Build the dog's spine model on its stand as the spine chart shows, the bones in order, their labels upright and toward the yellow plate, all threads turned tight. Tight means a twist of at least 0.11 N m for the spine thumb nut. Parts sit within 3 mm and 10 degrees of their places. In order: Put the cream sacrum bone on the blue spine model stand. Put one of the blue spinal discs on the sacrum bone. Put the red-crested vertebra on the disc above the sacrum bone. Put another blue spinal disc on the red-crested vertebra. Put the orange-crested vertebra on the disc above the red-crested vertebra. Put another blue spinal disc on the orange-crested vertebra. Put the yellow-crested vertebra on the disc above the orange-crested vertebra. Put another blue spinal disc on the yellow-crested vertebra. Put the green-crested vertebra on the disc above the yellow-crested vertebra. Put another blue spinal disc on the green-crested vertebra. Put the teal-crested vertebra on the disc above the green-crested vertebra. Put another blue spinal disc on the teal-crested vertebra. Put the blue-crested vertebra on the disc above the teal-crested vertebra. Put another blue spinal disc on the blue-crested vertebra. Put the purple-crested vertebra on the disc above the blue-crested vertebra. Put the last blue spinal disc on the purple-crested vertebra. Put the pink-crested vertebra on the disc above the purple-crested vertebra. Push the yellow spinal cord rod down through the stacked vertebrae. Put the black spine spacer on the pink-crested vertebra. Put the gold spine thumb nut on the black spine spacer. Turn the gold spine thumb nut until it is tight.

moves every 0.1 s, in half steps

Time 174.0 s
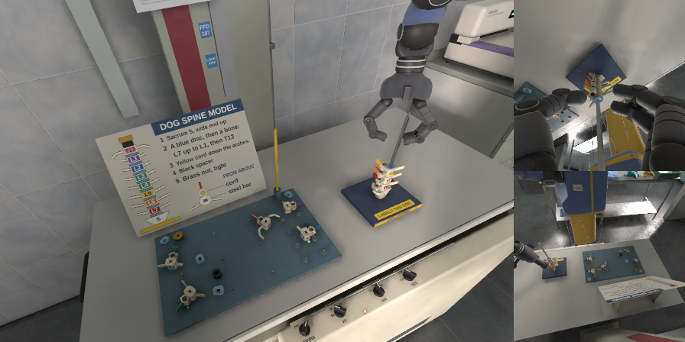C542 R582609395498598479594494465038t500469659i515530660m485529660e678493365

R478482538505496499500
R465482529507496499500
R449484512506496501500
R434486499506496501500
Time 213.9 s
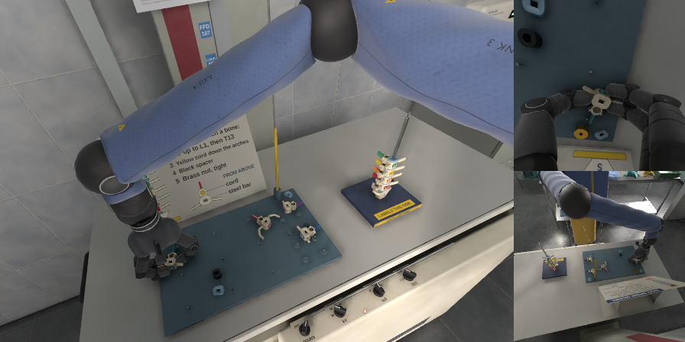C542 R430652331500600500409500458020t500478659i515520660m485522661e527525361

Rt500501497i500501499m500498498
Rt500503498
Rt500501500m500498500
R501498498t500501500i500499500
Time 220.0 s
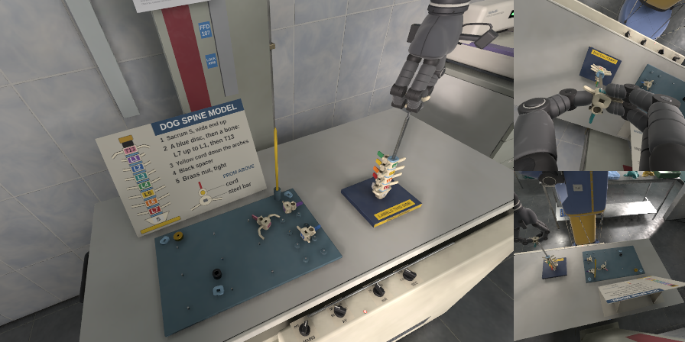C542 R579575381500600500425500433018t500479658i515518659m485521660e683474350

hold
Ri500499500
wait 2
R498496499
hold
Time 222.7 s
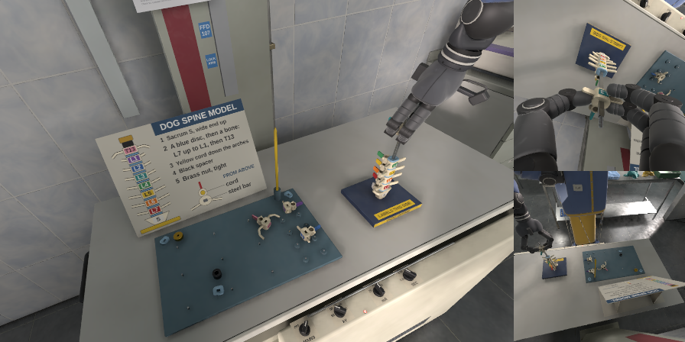C542 R578595382481596522426501432020t500478658i515521660m485521660e700496351

R498558496518500517500t500503500e557586493
R498568496510500510500
R498560496e518560508
R499546495e516556509
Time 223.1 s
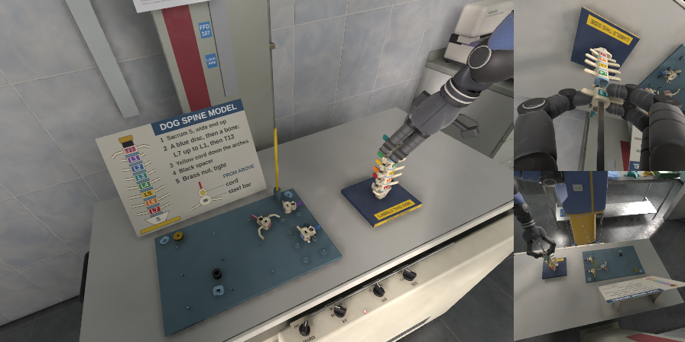C542 R578608382473592530426500433020t500478659i515520660m485521660e706510352

R499528495e512548507
R500518496e510538503
Re510526499
hold
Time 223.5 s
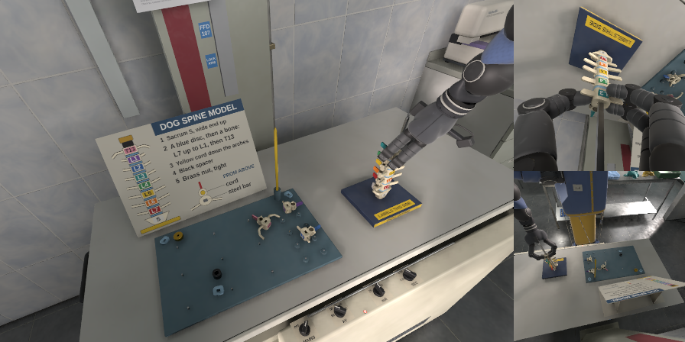C542 R578612382473591530426500433020t500478659i515520659m485521660e707516354

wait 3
Rt500502499m500497499
Rt500501499m500499499
Rt500499500i500501500m500501500
Rt500498500i500502500m500502500
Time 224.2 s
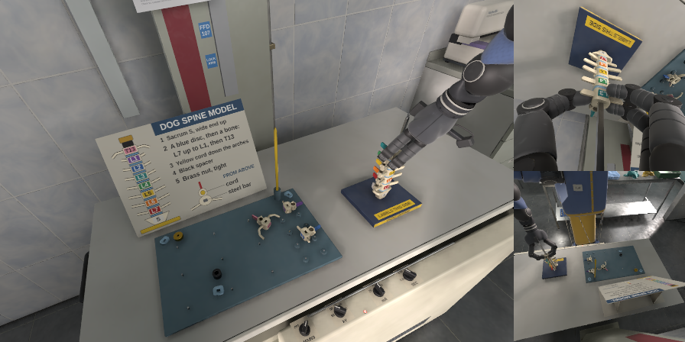C542 R578612382473591530426500433020t500477659i515520659m485521660e707516354

Rt500497500i500504500m500503500
Rt500496500i500505501m500504500
Rt500494501i500507501m500506500
Rt500496500i500505501
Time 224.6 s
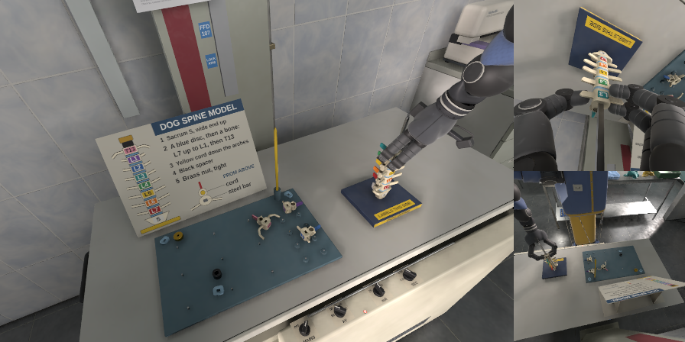C542 R578613382473591530426500433030t500473659i515525659m485525660e707516354

Rm500502500
Rt500500499
hold
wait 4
R499488497
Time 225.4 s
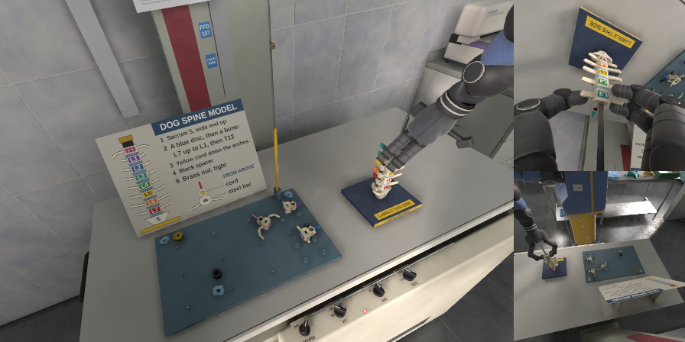C542 R578613382473591530426500433034t500471658i515527660m485528660e707516354

R499478497
R503466490496500495500
R513460482490500490500
R524460470482500483500
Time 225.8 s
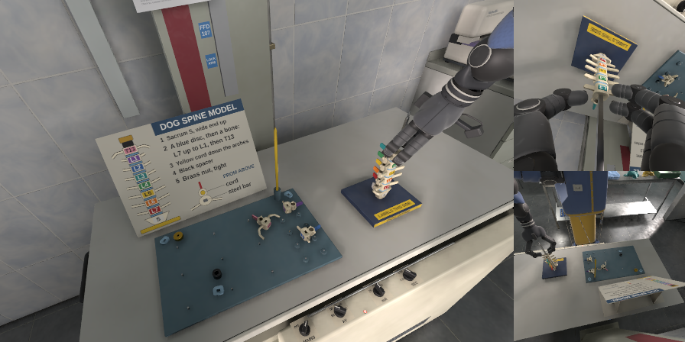C542 R580606379477594526426500432034t500471658i515527660m485528660e706513353

R533466459474500476500e477458503
R527478458480498479500e477462503
R511488460489496487500
R488496456497492494500
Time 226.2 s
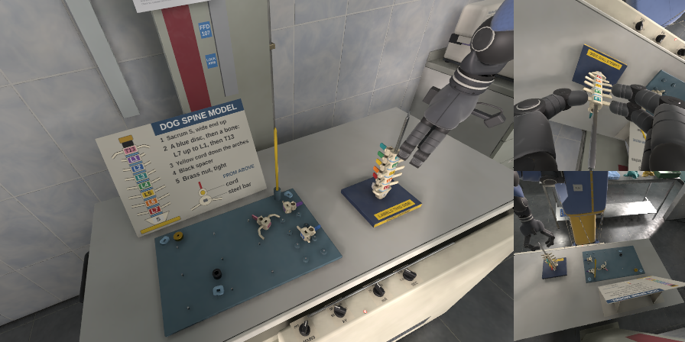C542 R585603371487598514428501431034t500471658i515527660m485528660e702505353

R464502450500488496500
R439506442500484496500e433458533
R420506443499480495500e412448542
R413506446499478495500e399452544
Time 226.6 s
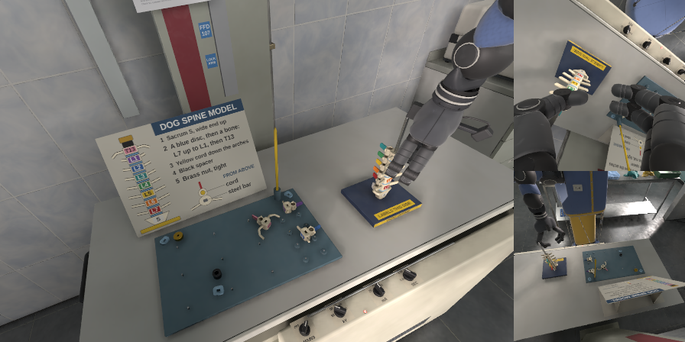C542 R571604360490599513437504422034t500471658i515527660m485528660e686495361

R411506449500476496500e393458543
R409506453499476497500e391464537
R407506454499474497500e386470534
R405508457499472497500e383478532
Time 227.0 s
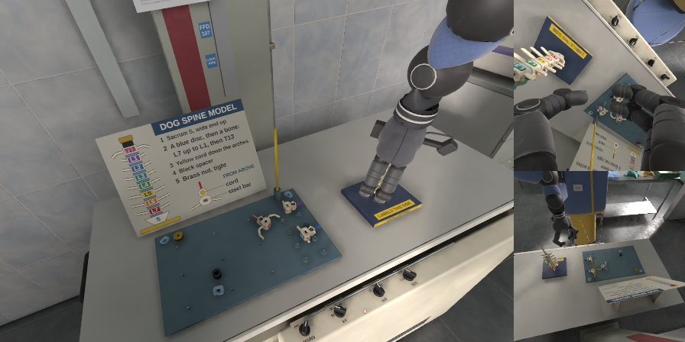C542 R552606350491599512453506412034t500471658i515527660m485528660e659485369

R404508459499472497500e383482528
R405510460499472497500e384488521
R404512462499470497500e384494517
R406516463500470496500e385500515
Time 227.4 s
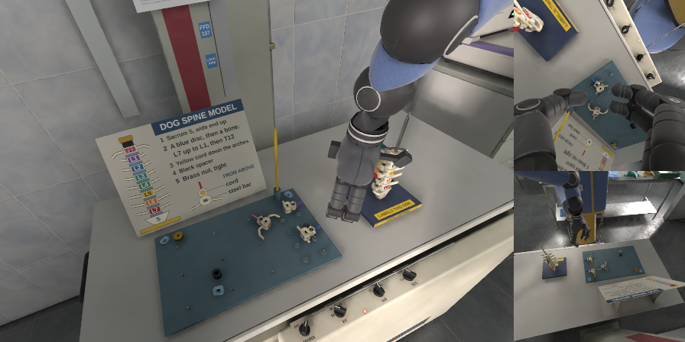C542 R532609342493599510473507404034t500471658i515527660m485528660e631480374

R406516463499470497500e388506510
R406520463498468496500e389508506
R408522464499466497500
R408526464499466497500
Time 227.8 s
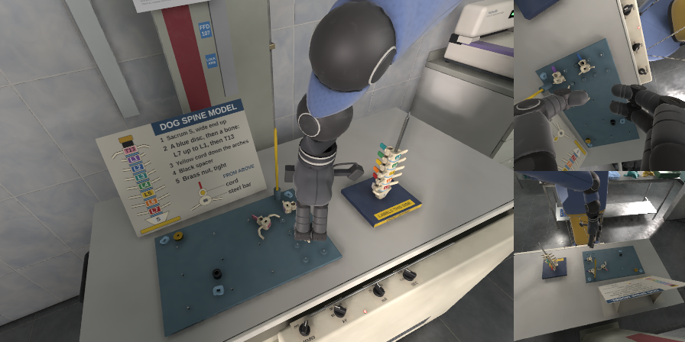C542 R512615334494600507497507400034t500471658i515527660m485528660e605480375

R409528462499466497500e394520497
R411530463499464497500e395520491
R411532463499464497500e397524487
R413536462498464496500e401530487
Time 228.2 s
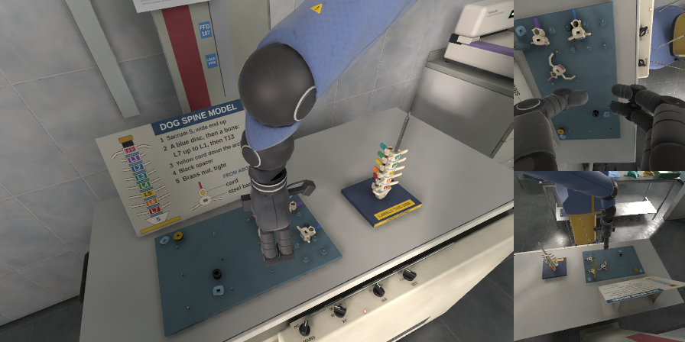C542 R493622327497600505523506403034t500471658i515527660m485528660e580484373

R415538463498464496500e403532484
R415542463499464497500e402532479
R417546460498464499500e407534477
R421548462498464499500
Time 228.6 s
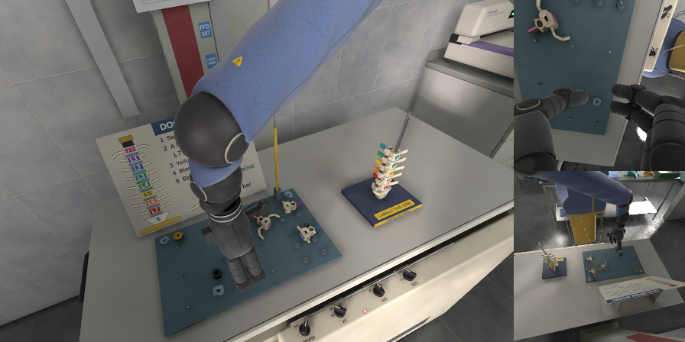C542 R475631319499600502548503412034t500471658i515527660m485528660e558490368

R427550463498464499500
R438546467498470499500
R454538476498478499500
R469528482498484499500
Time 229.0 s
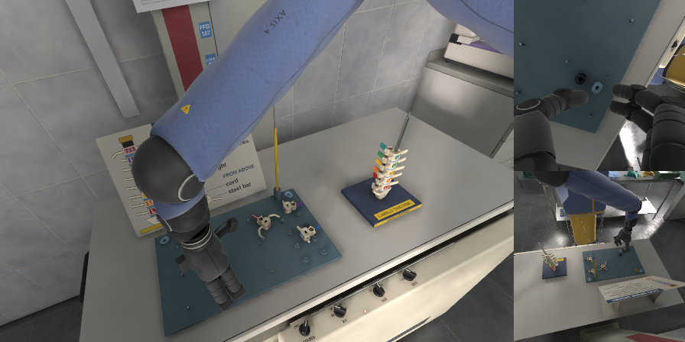C542 R463641313501600501565500424034t500471658i515527660m485528660e543498363

R481518489499490502500
R491510492
hold
hold
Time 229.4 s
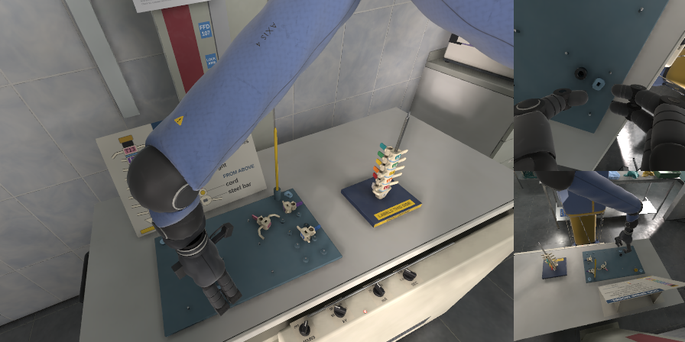C542 R461643312500600500567500426034t500471658i515527660m485528660e540500362

hold
R500510500500496500500
R502522501500492500500e491514500
R502530501e488516498
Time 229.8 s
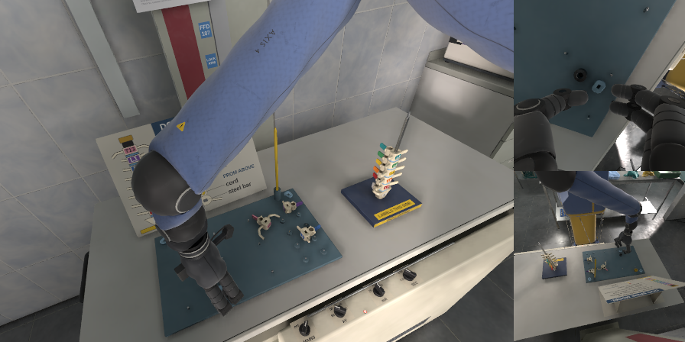C542 R461646313500600500570500428034t500471658i515527660m485528660e539501362

R501528498500498500500e490520501
R499526497
R499520497
R501514498
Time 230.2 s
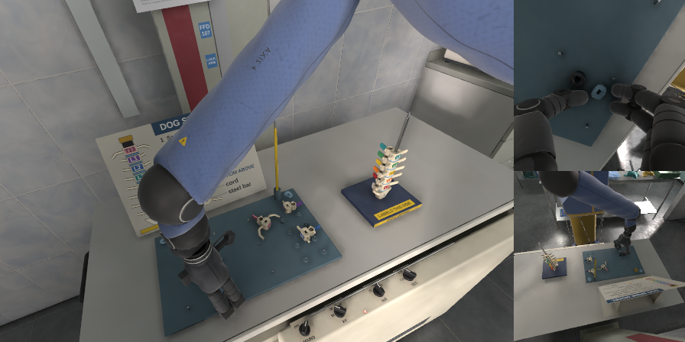C542 R461652313500600500570500429034t500471658i515527660m485528660e537505362

R501508498
hold
R499500497
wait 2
Rt500505500i500496500m500496500
hold
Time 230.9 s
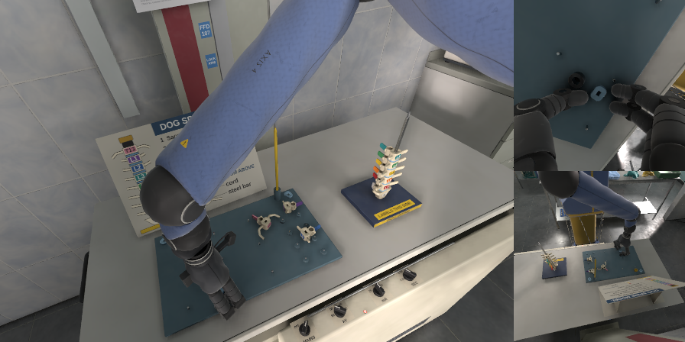C542 R461653313500600500570500429033t500472658i515527660m485527660e537506363

R499498497i500495500m500496500
Rt500503500i500496500m500496500
Ri500496500m500496500
Rt500502500i500496500m500496500
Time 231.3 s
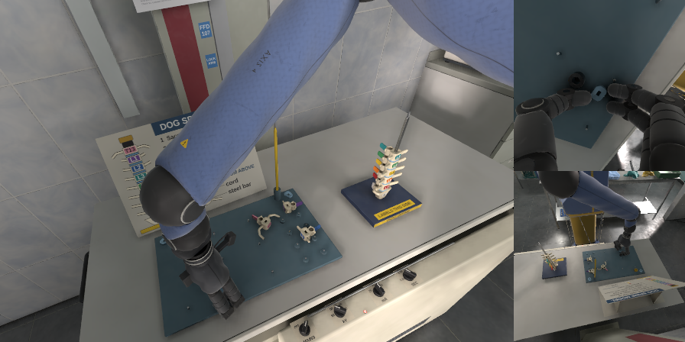C542 R461653313500600500570500429023t500476658i515521660m485522660e537506363

Rt500503500i500496500m500496500
Rt500503500i500496500m500496500
Rt500504500i500496500m500496500
Rt500499500i500501500m500496501
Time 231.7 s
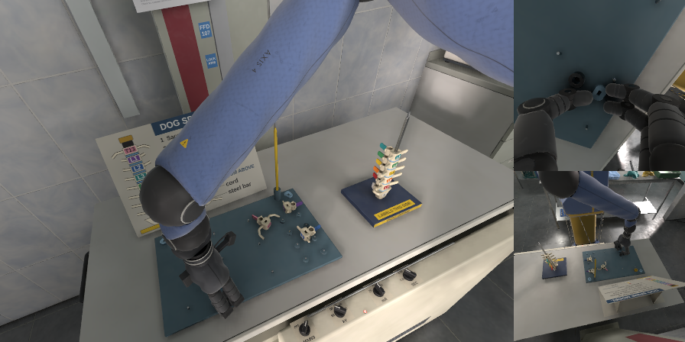C542 R461652313500600500570500429017t500478659i515519660m485518659e537506363

R499500497m500496501
Rm500495501
Rm500495500
Rm500495500
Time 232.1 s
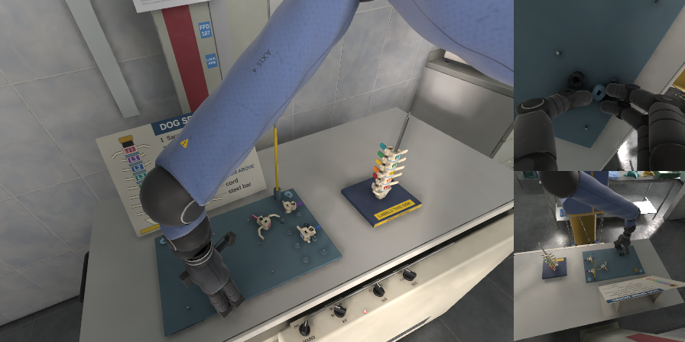C542 R461652312500600500570500429016t500477659i515520660m485512660e537506363

Rm500494500
Rt500502500i500499500m500499500
Rt500505499i500497499m500499499
Rt500507498i500495498m500498498
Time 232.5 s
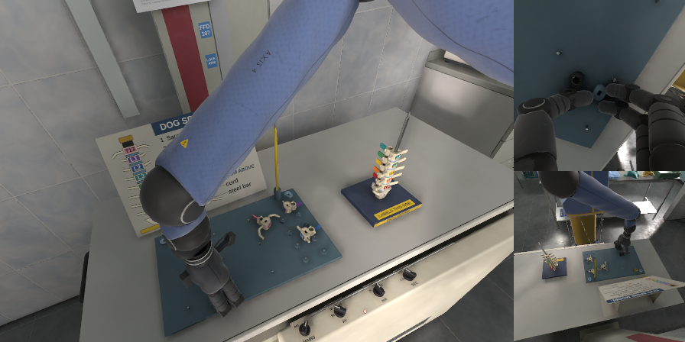C542 R461653313500600500570500429012t500479658i515519660m485509660e537506363

Rm500497498
Ri500494498
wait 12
R499498497
R499494497
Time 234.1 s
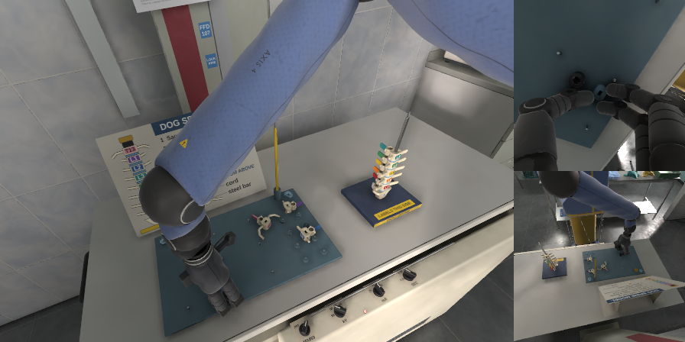C542 R461652313500600500570500429010t500480659i515519660m485507658e537506362

R499486497
R501478498
R501472498
R501466498
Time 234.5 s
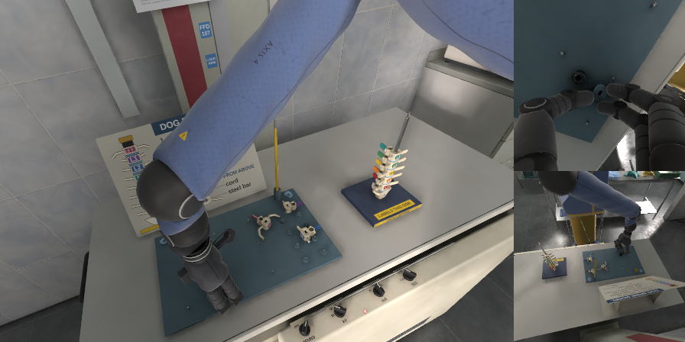C542 R461649313500600500570500429010t500480659i515520661m485507658e539503362

R499466497
R499470497
R498480499
R498490499
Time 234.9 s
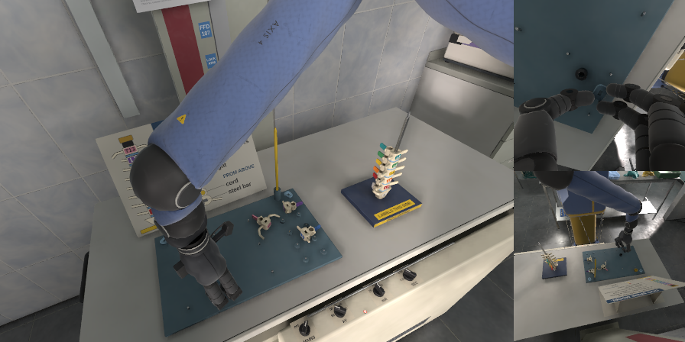C542 R461643313500600500570500429010t500481659i515520661m485507658e540499362

Rt500505498i500492497m500499500
hold
hold
hold
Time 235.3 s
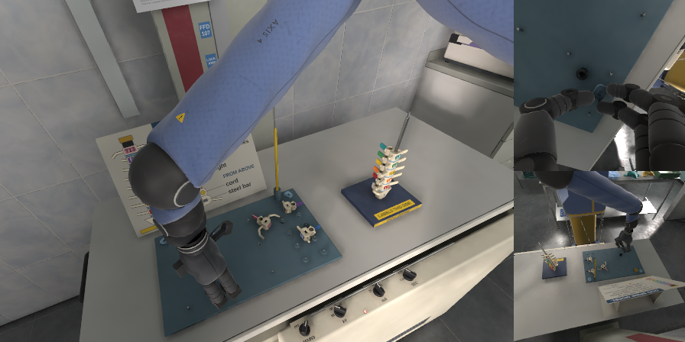C542 R461643313500600500570500429009t500481659i515520661m485506658e540499362

hold
hold
R499500497
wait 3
R506478501
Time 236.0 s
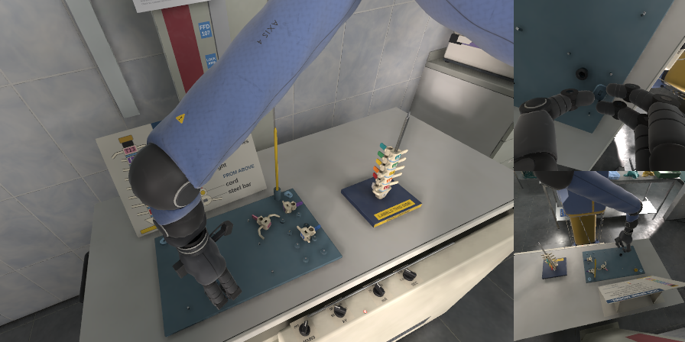C542 R461643313500600500570500429009t500481659i515520661m485506658e540499362

R515458506e525468500
R534444517
R553440528
R566440538500498500500
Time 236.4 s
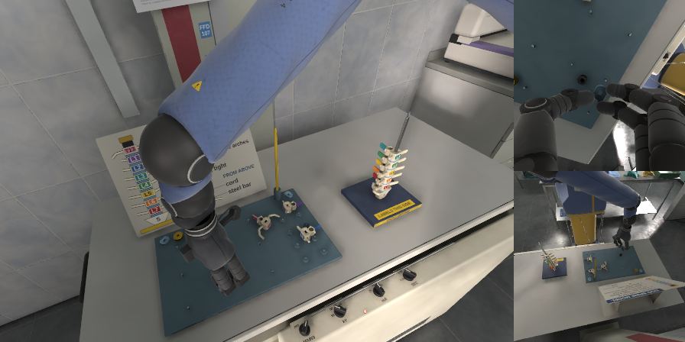C542 R468633316499600500570501429009t500481659i515519661m485506658e550491364

R573442542
R576444544499498497500e594458521
R576444544e597456516
R575444543e598460514
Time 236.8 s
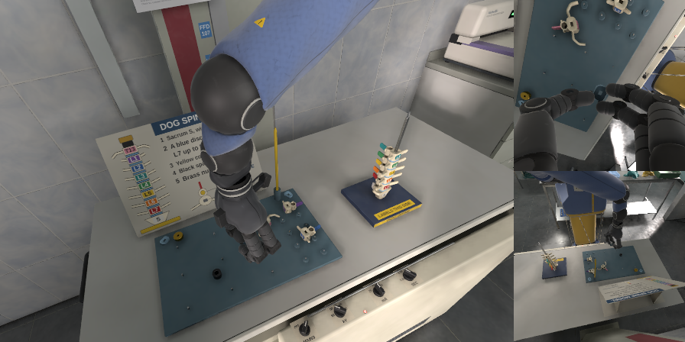C542 R484621326499600500571501430009t500481659i515519661m485506658e571482368

R574442544501498498500e601464512
R575440545e604464507
R575440543499498497500e604468504
R573438542499498497500e604470499
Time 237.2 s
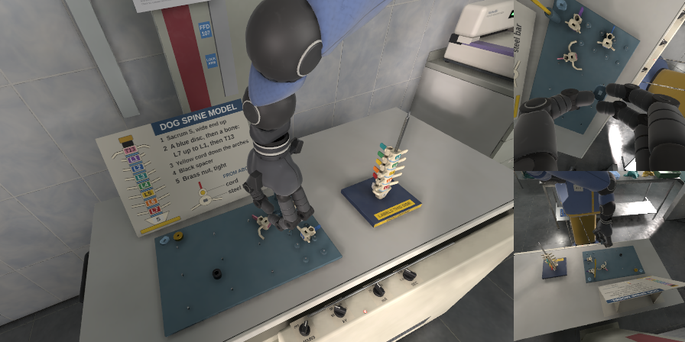C542 R500609336499600500572501430009t500481659i515519661m485506658e593474370

R573440542e602472494
R573440542501498498500e603474489
R573440542e604476488
R572440543499498497500e601480484
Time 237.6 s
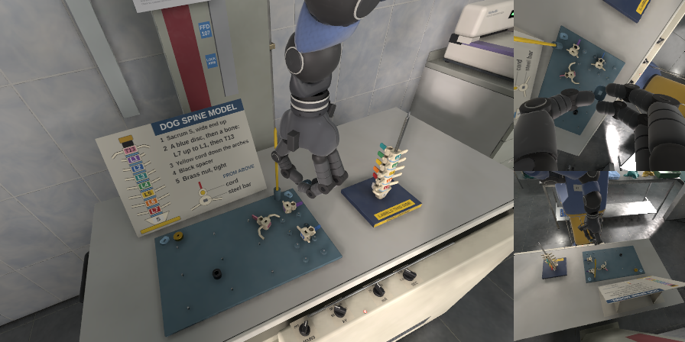C542 R516596345499600500573501431009t500481659i515519661m485506658e616468367

R574442544499496497500t500505498i500492496e599484480
R575442543e600488479
R576446541501498498500e596490477
R576448544501498498500e594494476
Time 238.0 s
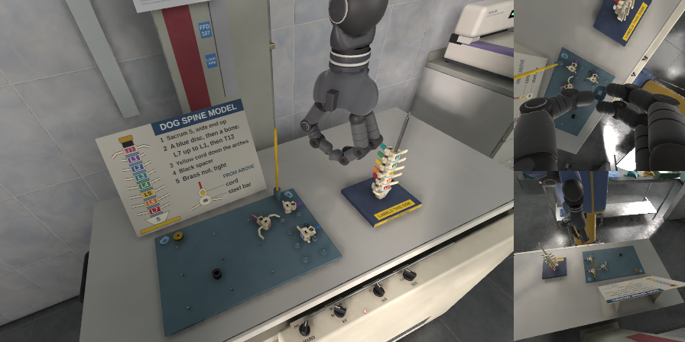C542 R533584355499600500574501433009t500481659i515519661m485506658e638465362

R580450546501496498500e591500474
R583456545e589504473
R584460546501496498500e588508472
R584468546502496497500
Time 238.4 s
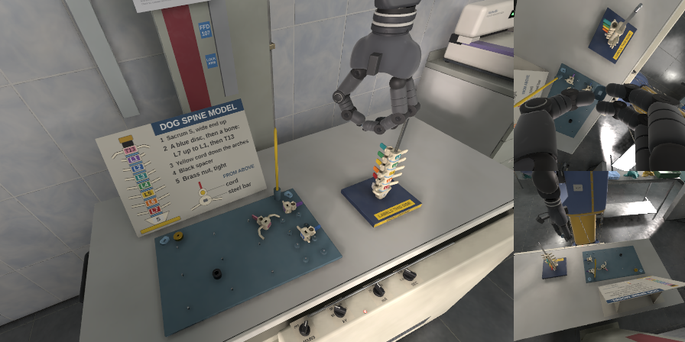C542 R551575365499600500576501435009t500481659i515519661m485506658e659465356

R586476547502496497500
R584488546499496497500e575526481
R583498545499494497500e570528482
R568508534e554528490
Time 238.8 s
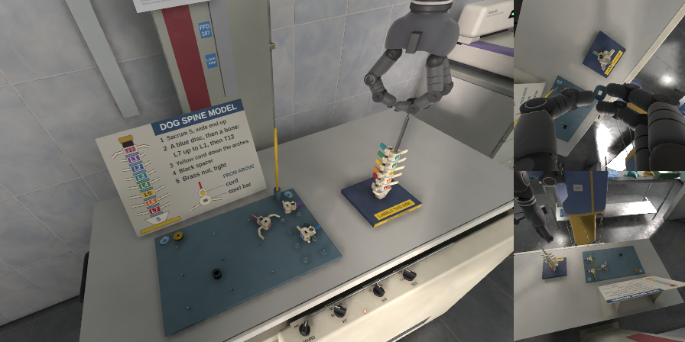C542 R569573375499600499578500438009t500481659i515519661m485506658e676470351

R549512523502496497500e539524497
R529512514e521516500
R514510508e513512501
R506506501t500504498m500500502
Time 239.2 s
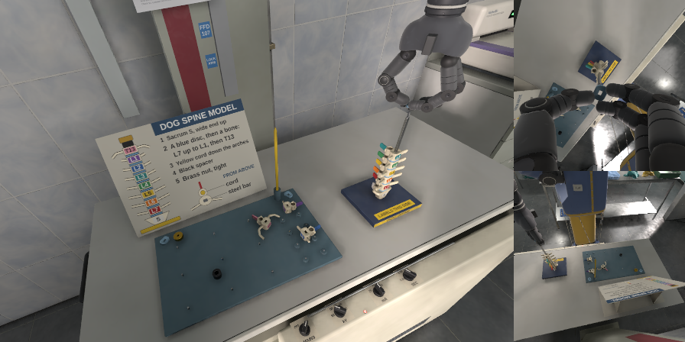C542 R577576379500600500579500439008t500481659i515519661m485506658e681474351

Ri500493496m500501502
hold
hold
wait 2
R497496498
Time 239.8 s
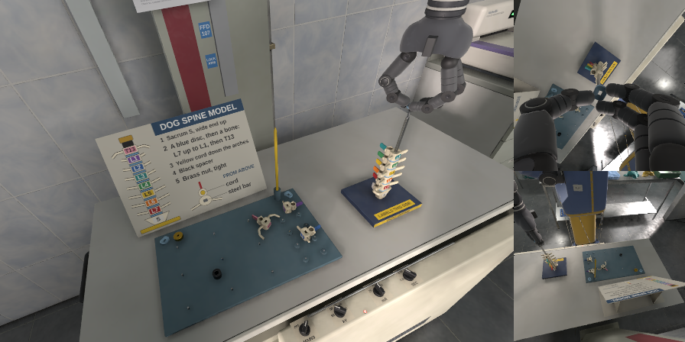C542 R578576380500600500579500439008t500481659i515519661m485505659e681474350

hold
hold
hold
R499504497502506501500
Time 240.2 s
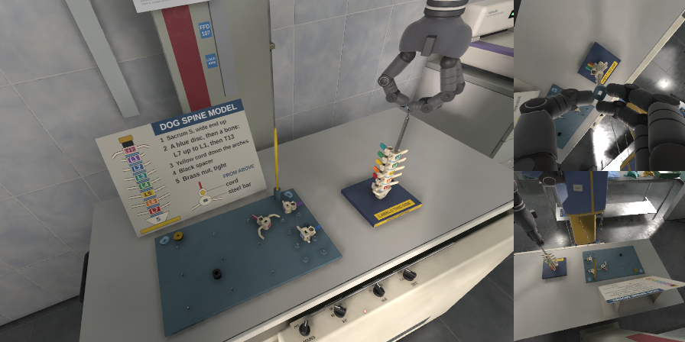C542 R577576380500600500579500439008t500481659i515519661m485505659e681474351

R498512496502512501500
R498516496
R498516496
R499514497
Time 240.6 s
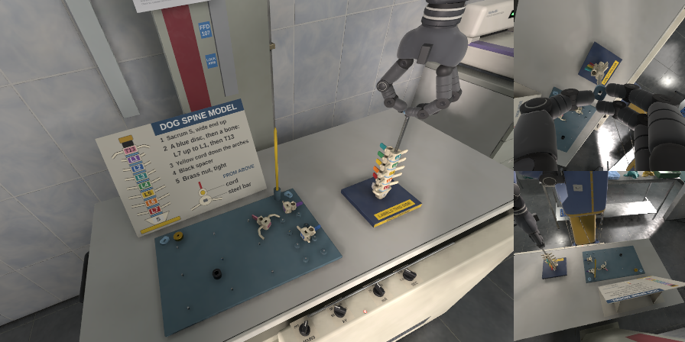C542 R577580380500600501576500435008t500481659i515519661m485505659e681476352

R500512496
R500506496
hold
hold
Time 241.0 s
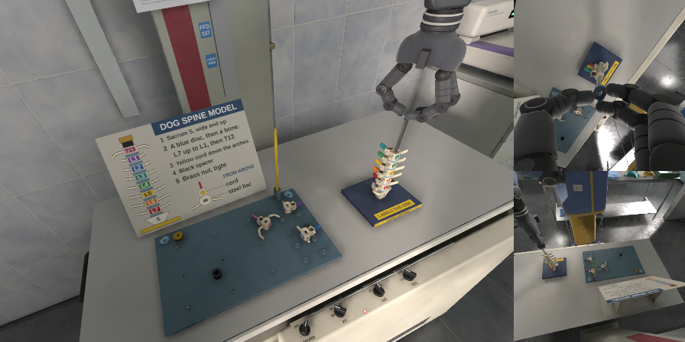C542 R577581380500600501576500435008t500481659i515519661m485505659e681477353

R499510497499500502500
R499522497496500502500
R501528498488500505500t500503498i500494497m500502501e512528511
R501530498477500508500t500504498m500501500e517536514
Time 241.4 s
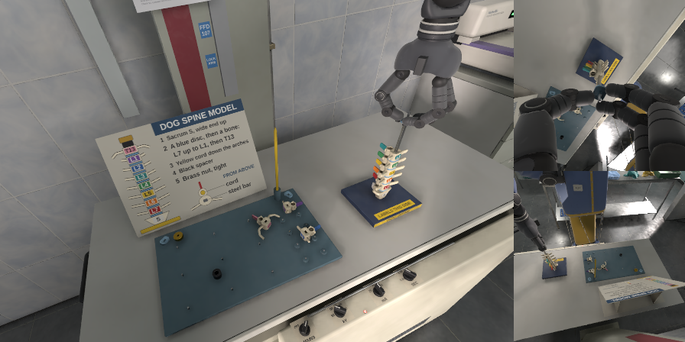C542 R577586380498600494576498435009t500481659i515518660m485506659e682480354

R500530500471500511500
R500534500469500514500
R500538500469500514500
R501540498468500512500
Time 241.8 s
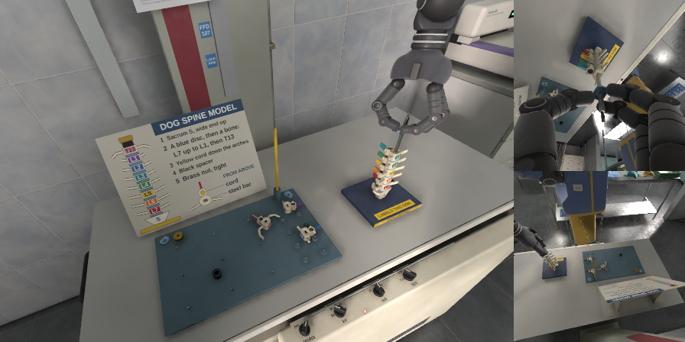C542 R577593380488595472577491436009t500481658i515519660m485507659e686490358

R501544498471500511500t500503499
R499550497479500509500
R500548496488500505500
R500544496e508550518
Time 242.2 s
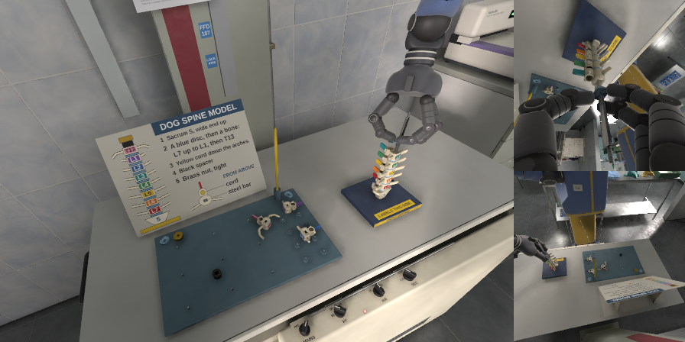C542 R577601380484590460577486438010t500481658i515520660m485507660e687498362

R500534496
R500524496
R500512496
hold
hold
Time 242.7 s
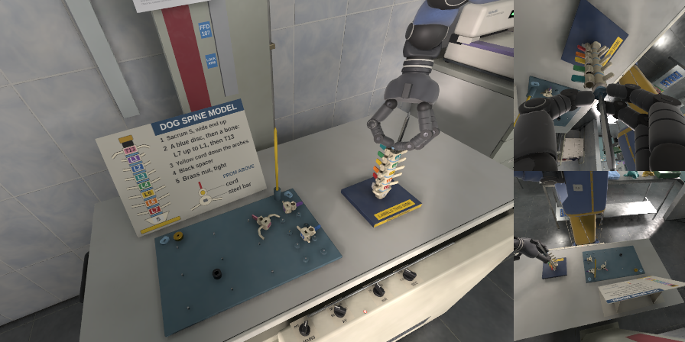C542 R577605380484590460577486438010t500481658i515520659m485507660e687503364

Rt500501500i500497499
Rt500500499i500499500
Rt500498500i500501500m500502500
Rt500497500i500503500m500504500
Rt500496500i500504500m500505500
